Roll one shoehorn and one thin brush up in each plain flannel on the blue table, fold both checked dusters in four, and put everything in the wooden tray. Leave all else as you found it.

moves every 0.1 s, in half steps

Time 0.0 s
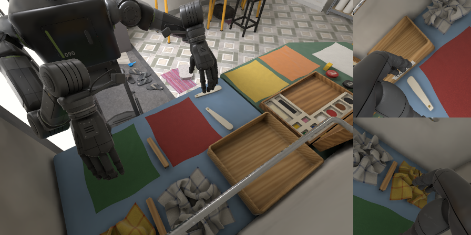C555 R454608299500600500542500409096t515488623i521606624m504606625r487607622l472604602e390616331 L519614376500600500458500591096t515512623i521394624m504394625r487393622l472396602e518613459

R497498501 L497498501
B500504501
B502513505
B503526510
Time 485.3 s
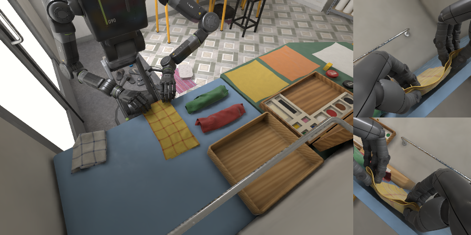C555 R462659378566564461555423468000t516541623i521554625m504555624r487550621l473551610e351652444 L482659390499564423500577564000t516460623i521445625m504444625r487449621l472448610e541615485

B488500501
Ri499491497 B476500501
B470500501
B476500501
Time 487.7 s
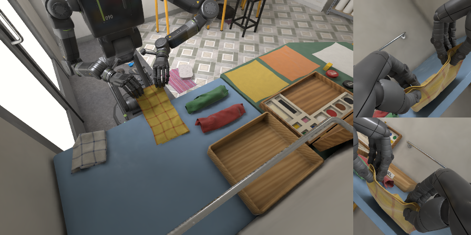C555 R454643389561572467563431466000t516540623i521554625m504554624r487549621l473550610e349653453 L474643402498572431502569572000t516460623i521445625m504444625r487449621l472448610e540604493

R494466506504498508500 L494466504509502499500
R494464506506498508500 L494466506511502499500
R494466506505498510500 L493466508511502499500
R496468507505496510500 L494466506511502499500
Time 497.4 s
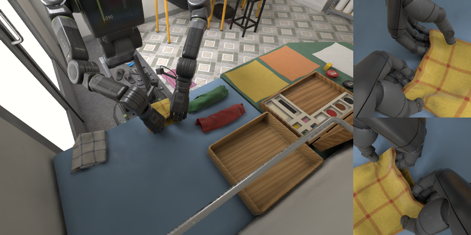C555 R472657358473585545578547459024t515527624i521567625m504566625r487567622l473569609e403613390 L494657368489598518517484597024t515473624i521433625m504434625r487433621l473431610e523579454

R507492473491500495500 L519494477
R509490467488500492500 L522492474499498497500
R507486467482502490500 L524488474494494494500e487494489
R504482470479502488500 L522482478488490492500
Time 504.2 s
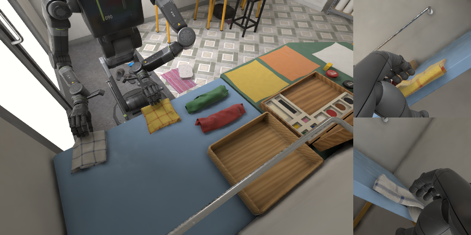C555 R397663347524564427519423439065t515507624i521587625m504587625r487587622l473589609e331646458 L465663388533564431472577558065t515493624i521414625m504413625r487413621l472411609e511624466

hold
hold
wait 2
L503498499
hold
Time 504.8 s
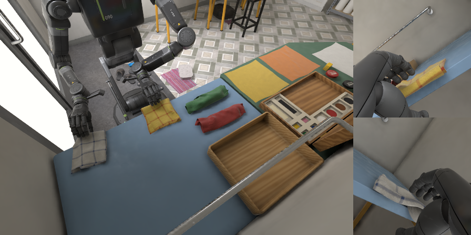C555 R398663347524564427519423439065t515507624i521587625m504587625r487587622l473589609e332646458 L465663388533564431472577558065t515493624i521414625m504413625r487413621l472411609e511624466

R503498499
hold
L502500501
hold
R503498497 L505500498
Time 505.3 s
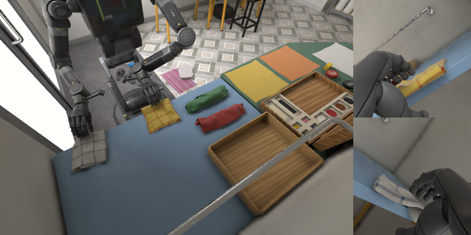C555 R398663347524564427519423439065t515507624i521587625m504587625r487587622l473589609e332646457 L465663388533564431472577558065t515493624i521414625m504413625r487413621l472411609e511624466

R506500489 L510498491
R509500480 L515498482
R512500472 L517500476
R510500470 L517500476
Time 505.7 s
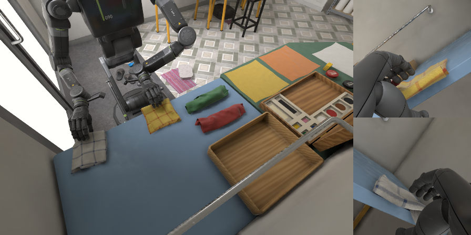C555 R399663342524564427519423439065t515507624i521587625m504587625r487587622l473589609e333647454 L468663384533564431472577558065t515493624i521414625m504413625r487413621l472411609e511623465

R509498474 L514498477
R509498480e502500475 L513498481
R508498484e501500479 L509498486
R506498489e503500486 L507498492
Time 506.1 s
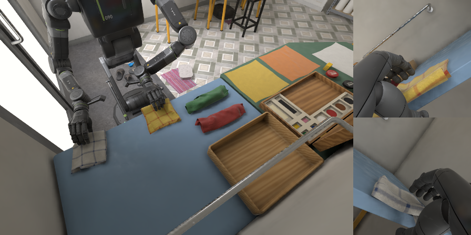C555 R401663338524564427519423439065t515507624i521587625m504587625r487587622l473589609e334647449 L470663380533564431472577558065t515493624i521414625m504413625r487413621l472411609e511622465

R504496495e503500492 L503494497
R503492499e496498492 L502490501
R502486501e491496490 L502484501
R502482501e489494490 L502482501
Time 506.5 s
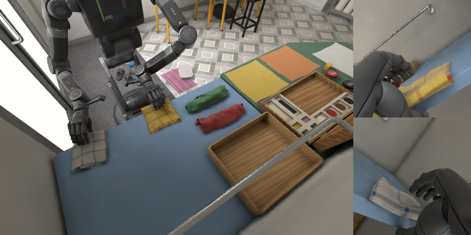C555 R401661338524564427519423439065t515507624i521587625m504587625r487587622l473589609e334647447 L471661380533564431472577558065t515493624i521414625m504413625r487413621l472411609e512621464

R502482501e489492490 L502482501
R502488501 L501488503
hold
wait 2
R501498504t500506500i500495500m500495500r500495500l500496500 L501500504t500494500i500506500m500505500r500505500l500505500
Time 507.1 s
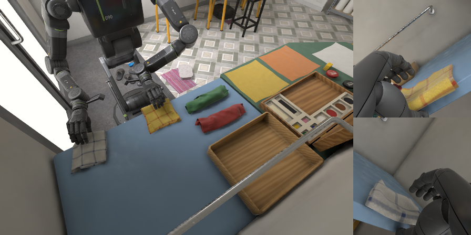C555 R401660337524564427519423439065t515507624i521587625m504587625r487587622l473589609e332646445 L471659380533564431472577558065t515493624i521414625m504413625r487413621l472411609e513620464

R497498508l500491500 L500500506
R499500508i500495500m500495500r500495500 L497502508i500506500m500505500r500505500l500505500
R499502508t500504500i500495500m500495500r500495500l499497499 L497502508t500495500i500505500m500505500r500505500l500505500e499498497
Rt500504500i500495500m500495500r500495500l499499500 Lt500496500m500505500r500505500
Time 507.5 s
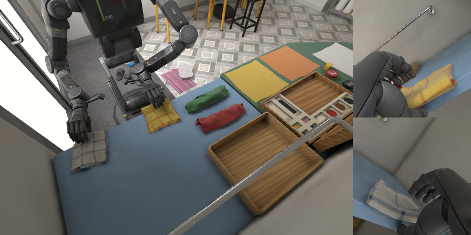C555 R401660339524564427519423439054t515513624i521581625m504581625r487582622l473580609e332646447 L470660381533564431472577558053t515487624i521420625m504419625r487419621l472418609e513620464

Rt500501500i500499500m500499500 Lt500498500i500501500m500501500r500506500l500505500
Rt500506500i500497500m500499500 Lt500493500i500504500m500501500r500506500l500505500
Rt501500500i500499500 Lt500499500i500501500r500502500l500501500
Rt500505500i500496500m500497500 Lt500494500i500503500m500503500r500503500l500503500
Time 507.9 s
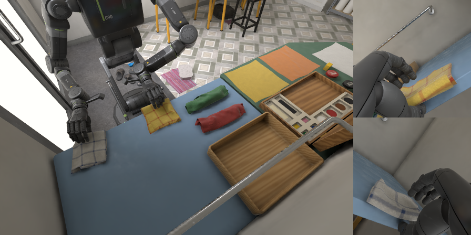C555 R401660339524564427519423439046t515517624i521577625m504578625r487578622l472580609e332646447 L470660381533564431472577558044t515482624i521424625m504422625r487425621l472423609e513620464

Rt500501500i500499500m500499500r500499500 Lt500501500i500501500m500501500r500501500l500501500
R501496503t500504500i500495500m500495500r500495500l500496500 L501498503t500496500i500505500m500505500r500505500l500505500
R501496504t500504500i500495500m500495500 L500498506t500496500m500505500l500504500
R500498506t500504500i500495500r500495500l500496500 L499498508i500504500r500504500l500504500
R499498508t500504500i500496500m500495500r500495500l500496500 Lt500496500i500503500m500505500
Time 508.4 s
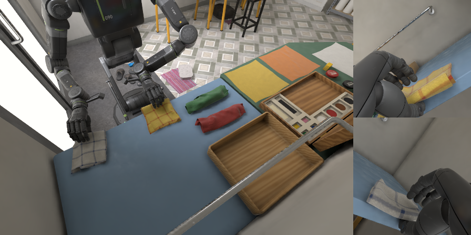C555 R400660339524564427519423439036t515521625i521572625m504573625r487573622l472576609e332646448 L470660382533564431472577558035t515478624i521429625m504427625r487430621l472428609e513620464

Rt500502500i500499500m500499500l500495500 L501498504i500501500m500501500r500503500l500503500
Rt499500500i500499500r500499500l501500500 Lt500501500r500501500l501500500
Rt500502500i500499500m500499500r500499500l500498500 Lt500498500i500501500m500501500r500502500l500502500
Rt500507498i500496499m500497499 L502500501t500492498i500504499m500503499r500503500l500503500
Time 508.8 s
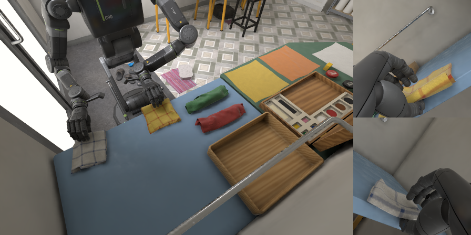C555 R400660340524564427519423439032t515523625i521570625m504571625r487570622l473573609e331646448 L469660383533564431472577558031t515476624i521430625m504430625r487432621l472430609e513620465

Rt500502500i500499500m500497500 Lt500498500i500501500m500502500r500499500l500499500
Rm500499500r500498500l500497500 Lt500501500r500499500l500499500
Rr501500500l500499500 Lr500497500l500497500
Rt500501500i500498500m500498500r500498500l500498500 Lt500499500i500501500m500502500r500502500l500503500
R501498503t500505500i500495500m500495500r500495500l500495500 L501498503t500496500i500504500m500505500r500505500l500505500
R501498504 L501498504r500505500
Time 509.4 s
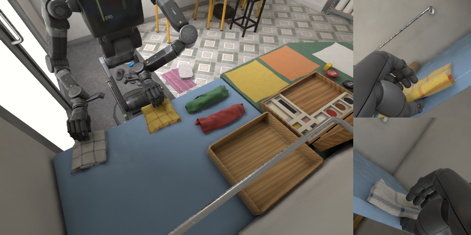C555 R400660340524564427519423439026t515526624i521567625m504567625r488567622l472569609e331646449 L469660383533564431472577558026t515473624i521433625m504433625r487434621l472432609e513621465

R501496504t500505500i500495500m500495500r500495500l500495500 L501498504t500496500i500504500m500505500r500504500l500504500
R501496504t500502500i500499500m499500500r500495500l500495500 L501498504t500499500i500502500m500501500
Rt501507498i500496499m500499499r500495500l500495500 Lt500496499m500501500r500504500l500504500
Rt500501500i500499500m499500500r500499500l500499500 Lt499500500m500501500r500501500l500501500
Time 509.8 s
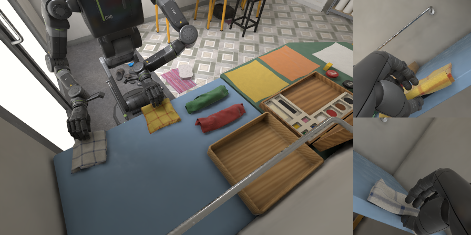C555 R400660341524564427519423439017t515531624i521563625m504564625r488560622l472562610e331646449 L469660383533564431472577558019t515470624i521436625m504436625r487438621l472436609e513621465

Rt500505499i500497500m500498500r500497500l500497500 Lt500499500m500501500r500502500l500502500
Rt500508498i500496499m500497500 Lt500495499i500503499m500502499r500502500l500502500
Rt500499500i499500500m501500500r500501500l500501500 Lt500500501i500501500m500501500r500499500l500499500
Rt500497501i500502500m500499500r500504500l500504500 Lt500498500r500502500l500502500
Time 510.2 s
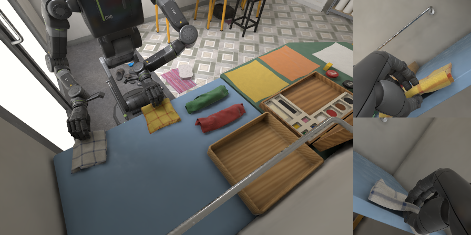C555 R400660341524564427519423439007t516538623i521559624m504562625r488558622l472560610e331646449 L469660383533564431472577558014t515467624i521438625m504438625r487440621l472438609e513621465

Rt499499502i500498501m500496501r500495500l500494500 Lt500495499i500502500m500502500r500502500
R501498503r500495500l500494500 Lt500496500i500503500m500504500r500505500l500506500
Rt500505500m500495500r500494500l500493499 L501498503t500497500i500504500m500504500r500505500l501506500
Rt500501500i500494500m500494500r500494500l500493499 Lt500499501m500504501r500505500l501506500
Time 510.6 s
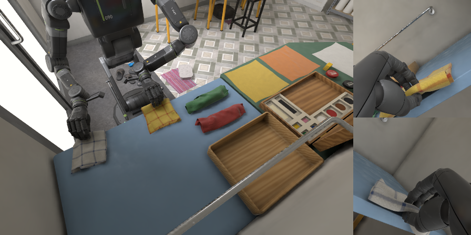C555 R400660341524564427519423439006t515536625i521557626m504557626r487555622l472556609e331646449 L469660383533564431472577558008t515464624i521441625m504442625r487445622l472444609e513621465

R502498501i500494500m500494500r500494500 Lt500497500i500504500m500504500r500505500l500506500
Ri500494500m500494500r500494500l500495500 Li500504500m500505500r500505500l500506500
Ri500493499m500494500r500495499l501497500 Lt500496500i500504500m500506500r500505500l500505500
Rt500502499m500496499 Lt500496500i500504500m500505500r500505500
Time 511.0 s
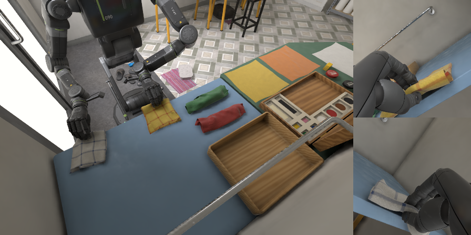C555 R400660341524564427519423439001t515534625i521551626m504551626r487548622l472550609e331646449 L469660383533564431472577558002t515462625i521444625m504447626r487450622l472450610e513621465

Rt501509497 Li500505500m500506500
Rt501516496i499494498m500497498 Lt500494500i500506500m500506499
Rt502519494i499492496m500496497 Lt500496500i500507499
Rt501517495i499492497 Lt500497499i500508498
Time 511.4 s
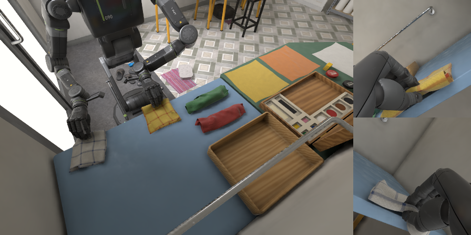C555 R400660341524564427519423439000t515536625i521551626m504550626r487547621l473549609e331646449 L469660383533564431472577558001t515463626i521446627m503449627r487453622l472451609e513621465

Rt501511497i499494498m501497499 Lt501488497m501506498
Rt500509497i499494498m501498499 Lt501482494i499509497m501507497
L502500501t502477492i499510496m501508496
Rm500497499
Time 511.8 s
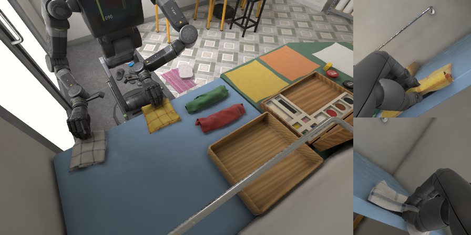C555 R400660341524564427519423439000t515536625i521551626m504550625r487547621l473549609e331646449 L469660383533564431472577558000t515463626i522447626m503450627r487453622l472451609e513621465

Rt501510497m500497499
R501500503t501511497i500494498
L499500502
hold
R501500503t501512496 L501500503
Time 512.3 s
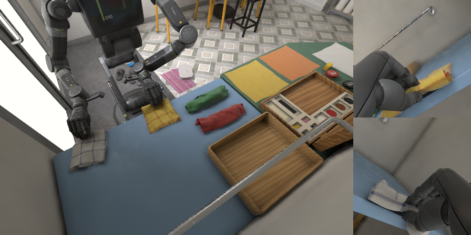C555 R400660341524564427519423439000t515536625i522551626m504550626r487547621l473549609e331646450 L469660384533564431472577558000t515463626i522447626m503450627r487453622l472451609e513621465

Ri499493497
Rt501513496
hold
Rt501514496m500496498
R503496499t501515496i499493498 L502496501
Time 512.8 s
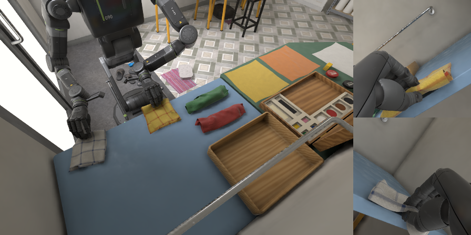C555 R400660341524564427519423439000t515536625i522550625m504550626r487547621l473549609e331646450 L469660384533564431472577558000t515463626i522447626m503450627r487453622l472451609e513621465

R505488498 L503488497
R506478494t501516495i499492497 L507478492
R508466488t501513496i498492497 L508468488
R512462485502500501500t500510497i498493498m501497499 L512464485502500501500e512476489
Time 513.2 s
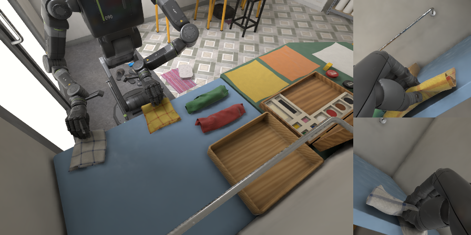C555 R401655340524564427519424439000t515538625i522551626m503549625r487547621l473549609e330644446 L470655382533564431472576558000t516463626i522447626m503450627r487453622l472451609e514619465

R513458481504502501500t500509497 L512460483504500501500e515470488
R512458479508502503500 L513458481507500504500e516470491
R511460480509500503500 L513462481509500505500e515474493
R510466484511498504500 L512466483509500505500e513474494
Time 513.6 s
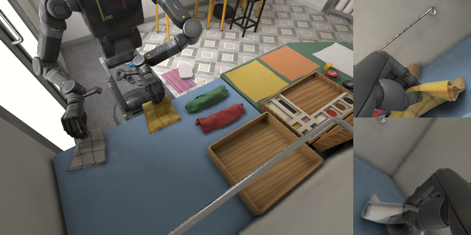C555 R403648335522569431520427434000t515536625i521551626m504549626r487547621l473549609e326639434 L472648378531569434470573562000t516463626i522447626m503450627r487453622l472451609e517613463

R508472488509498503500 L510474489509500503500
R508480490508500503500 L507478492508500503500
R504490495 L503490497
L503494499
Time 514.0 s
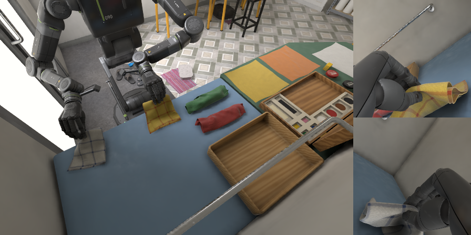C555 R404645334521572434522431431000t515536625i521551626m504549626r487547621l473549609e324635427 L473645376530572437469569565000t516463626i522447626m503450627r487453622l472451609e519610462

hold
R501496503
hold
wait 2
Re508510509
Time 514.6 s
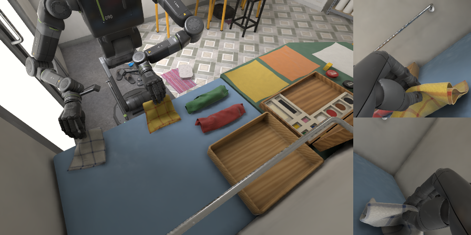C555 R404645334521572434522431431000t515536625i521551626m504549626r487547621l473549609e324635427 L474645376530572437469569565000t516463626i522447626m503450627r487453622l472451609e519610462

Re526532528
Re545548543
Re556550547
Re558546545
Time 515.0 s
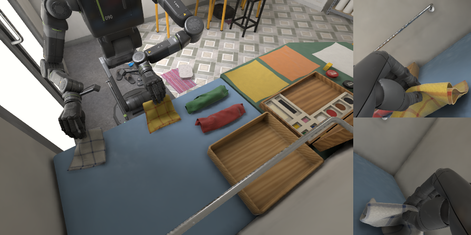C555 R404645334521572434522431431000t515536625i521551626m504549626r487547621l473549609e332643434 L474645376530572437469569565000t516463626i522447626m503450627r487453622l472451609e519610462

Re562540542
Re563536538
Re566532535
Re567528532
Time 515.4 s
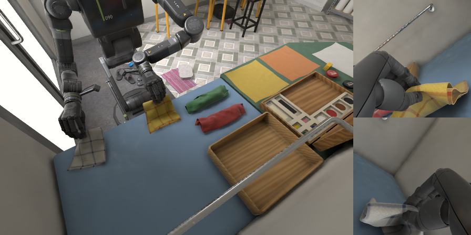C555 R404645334521572434521431431000t515536625i521551626m504549626r487547621l473549609e345651443 L474645376530572437469569565000t516463626i522447626m503450627r487453622l472451609e519610462

Re560522527
hold
hold
hold
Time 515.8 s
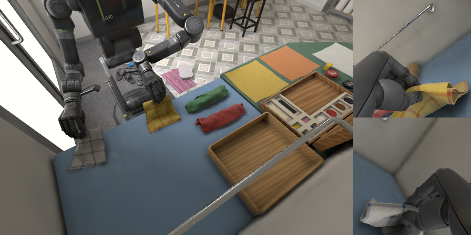C555 R404645334521572434521431431000t515536625i521551626m504549626r487547621l473549609e352654446 L474645376530572437469569565000t516463626i522447626m503450627r487453622l472451609e519610462

R506484494504500501500 L504486495504500501500
R513468486508500503500 L511474487505500504500
R522452478511498504500t501511497 L517460481509498505500
R529446478513498505500 L519456477511498506500e510464489
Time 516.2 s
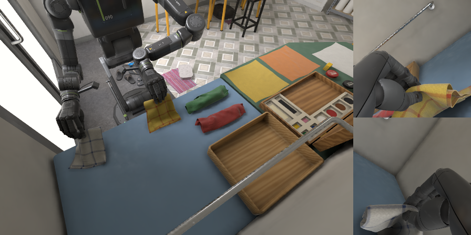C555 R407638330520576439523435427000t515536625i521551626m504549626r487547621l473549609e353653438 L476639373528576441467565568000t516463626i522447626m503450627r487453622l472451609e520607461

R533444478513498505500 L519450475511498506500
R534446482513496505500 L520452477511500506500
R532450486511496504500 L521454482511500506500
R536452489509496503500 L521454482509498503500
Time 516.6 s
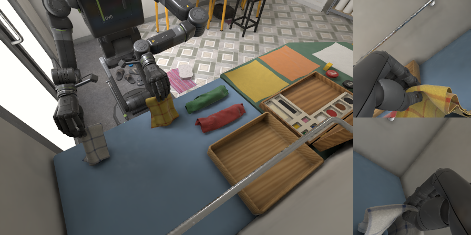C555 R413629327519582445527442423000t515537625i521551626m504549626r487547621l473549609e358649423 L479631369526581447464559572000t516463626i522447626m503450627r487453622l472451609e522600460

R537456491508496503500 L520458484508498503500e506466494
R538456494508496503500 L520458484507500504500e508466494
R540460499508496503500 L525460488507500504500e513468500
R546462501508496503500 L530462491507498504500
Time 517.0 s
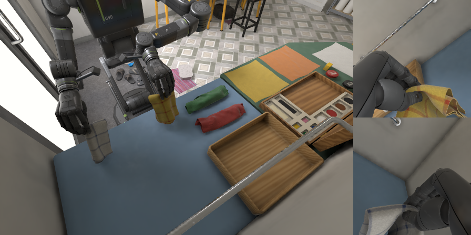C555 R421621325519585451530448420000t515537625i521551626m504549626r487547621l473549609e366644413 L484623365524584452462554575000t516463626i522447626m503450627r487453622l472451609e524593459

R549460504506494502500 L534460495506498502500
R551464507506494502500 L537462498506500502500
R556466511506494502500 L542464502506500502500
R559468514504494501500 L544464502505500504500
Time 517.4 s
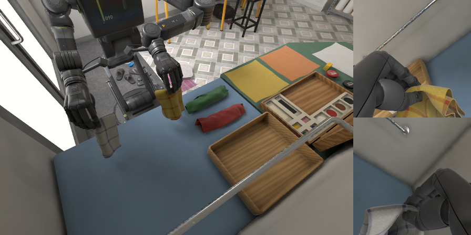C555 R432614327519588456534452419000t515537625i521551626m504549626r487547621l473549609e375640405 L491616364523587456461550577000t516463626i522447626m503450627r487453622l472451609e528588461

R560470516504492501500 L547468505505498504500
R561472519504492501500 L548466508e522474522
R558474522502494501500e534478482 L547470510504500501500
R554480523502494501500e518478479 L543476510504500501500
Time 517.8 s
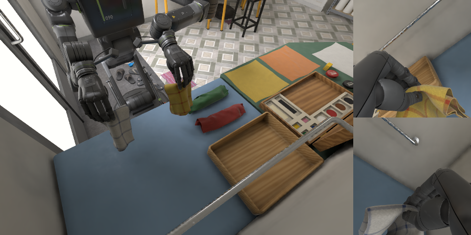C555 R445609330520589459538454420000t515537625i521551626m504549626r487547621l473549609e383635402 L501610366521589459460546579000t516463626i522447626m503450627r487453622l472451609e532583466

R542486519502494501500e512482483 L535480510
R530490512500496500500 L523486506
R514492507 L511490504
hold
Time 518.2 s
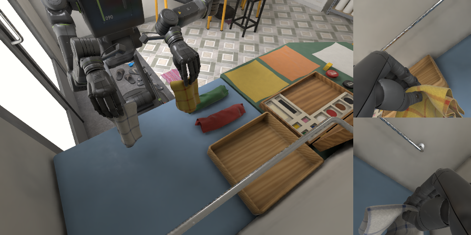C555 R452607333521589460541455421000t515537625i521551626m504549626r487547621l473549609e386633399 L507607367521589459459546579000t516463626i522447626m503450627r487453622l472451609e535581469

hold
hold
hold
hold
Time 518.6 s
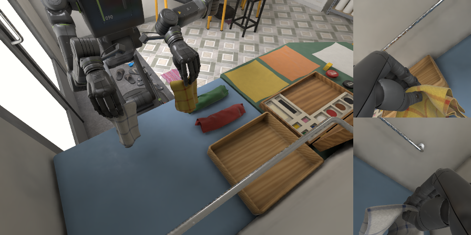C555 R452607333521589460541454421000t515537625i521551626m504549626r487547621l473549609e386633400 L507607367521589459459546579000t516463626i522447626m503450627r487453622l472451609e535581469

R497498503 L497498503
hold
hold
hold
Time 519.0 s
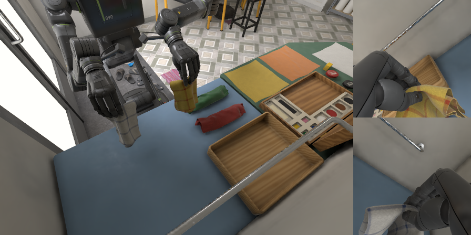C555 R451607333521589460541454421000t515537625i521551626m504549626r487547621l473549609e386633400 L506607367521589459459546579000t516463626i522447626m503450627r487453622l472451609e535581469

hold
hold
hold
hold
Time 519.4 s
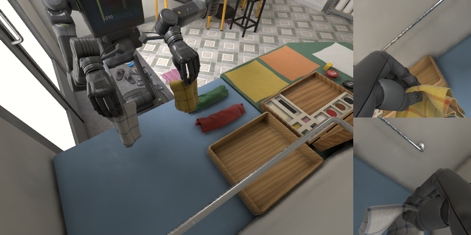C555 R451607333521589460541454421000t515537625i521551626m504549626r487547621l473549609e386633400 L506607367521589459459546579000t516463626i522447626m503450627r487453622l472451609e535581469

B504504500
B511511500
R504498501 B520520500
B528528500
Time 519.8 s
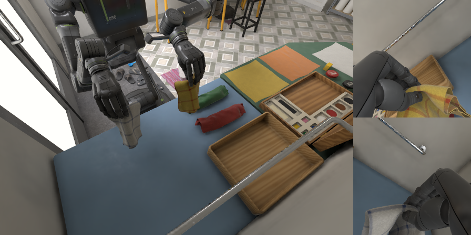C555 R458607331522589460541454421000t515537625i521551626m504549626r487547621l473549609e392633398 L514606365521589459459546579000t516463626i522447626m503450627r487453622l472451609e541581468

B535535500
B540540500
B543544500
B545545499
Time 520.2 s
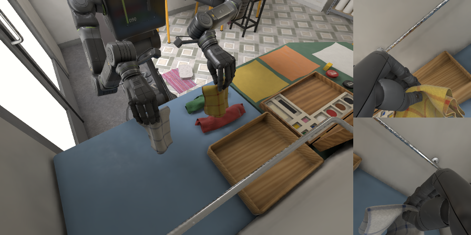C555 R481607326521589460541454421000t515537625i521551626m504549626r487547621l473549609e416633393 L536607360521589459459546579000t516463626i522447626m503450627r487453622l472451609e565581462

B544543499
B541541500
R495496502500500500500 B537537500
B531531500
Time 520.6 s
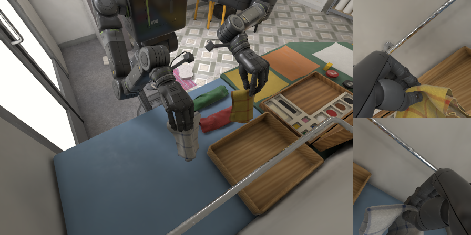C555 R509607319521589460541455421000t515537625i521551626m504549626r487547621l473549609e440633387 L564607353521589459459545579000t516463626i522447626m503450627r487453622l472451609e590581456

B523523500
B515516500
B506507500
hold
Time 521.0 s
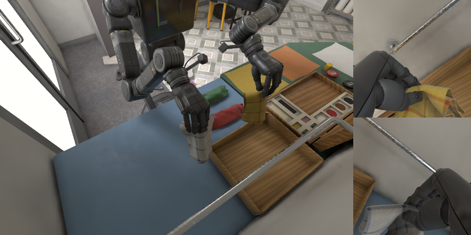C555 R517607318521589460541455421000t515537625i521551626m504549626r487547621l473549609e450633384 L572607352521589459459546579000t516463626i522447626m503450627r487453622l472451609e600581454

R493498502
hold
hold
hold
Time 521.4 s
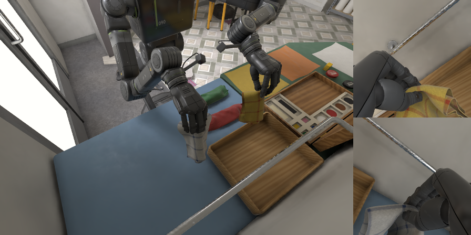C555 R516607318521589460541455421000t515537625i521551626m504549626r487547621l473549609e450633384 L571607352521589459459546579000t516463626i522447626m503450627r487453622l472451609e599581454

hold
hold
hold
hold
